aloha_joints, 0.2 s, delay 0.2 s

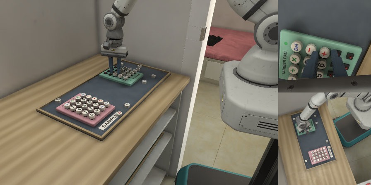R joints 9 50 95 1 36 74, 623 -82 56, -1 0 -100, 100 10 -1, 24. Torso joints 540. Base. Camera 278 765 482, 22 -83 -51, -96 -28 4
[0.165, 0.870, 1.663, 0.024, 0.620, 1.287, 0.21, 0.540, 0.000, 0.000, 0.000]

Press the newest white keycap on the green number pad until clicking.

[0.165, 0.863, 1.662, 0.022, 0.628, 1.289, 0.06, 0.540, 0.000, 0.000, 0.000]
